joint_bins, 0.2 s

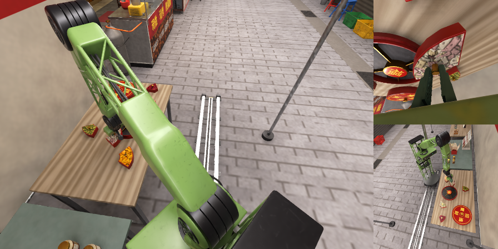R joints 2 57 122 -11 -28 1, 827 -5 902, 46 8 -88, -15 99 0, 17. Torso joints 863. Base. Camera -3 141 1782, 48 -46 -75, -69 -72 0

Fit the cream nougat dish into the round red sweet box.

140 128 125 118 131 129 0 128 128 128 128
